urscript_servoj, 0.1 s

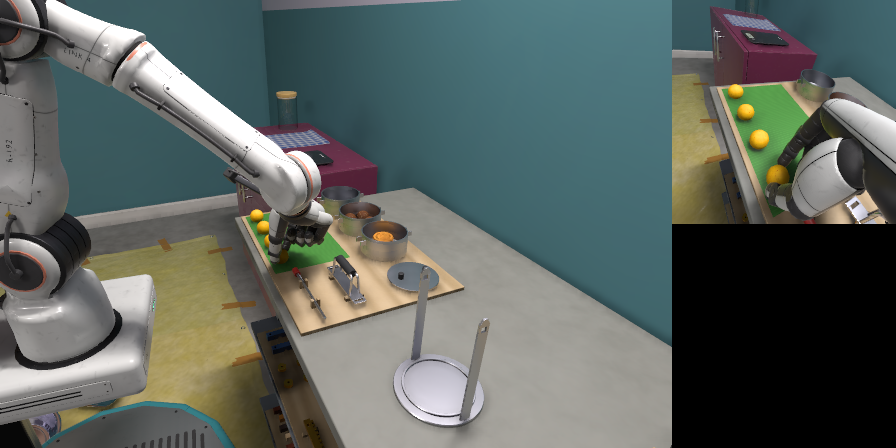R joints 12 6 124 34 70 -107, 473 91 43, -24 25 -94, 64 77 4, 13, tips 22 42 177, 22 91 179, 9 62 105, -14 57 93, -31 55 84. Torso joints 374. Base. Camera 348 -704 508, 27 85 -45, 95 -30 0
servoj([0.2127, 0.1064, 2.1721, 0.5860, 1.2136, -1.8707])
rq_move(231)
set_thumb([0.022, 0.042, 0.177])
set_index([0.022, 0.091, 0.179])
set_middle([0.009, 0.062, 0.105])
set_ring([-0.014, 0.057, 0.093])
set_little([-0.031, 0.055, 0.084])
set_torso([0.374])
set_base([0.000, 0.000, 0.0000])

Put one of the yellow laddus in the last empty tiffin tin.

rq_move(255)
set_thumb([0.022, 0.049, 0.175])
set_index([0.023, 0.084, 0.177])
set_middle([0.009, 0.062, 0.100])
set_ring([-0.014, 0.057, 0.089])
set_little([-0.030, 0.056, 0.081])
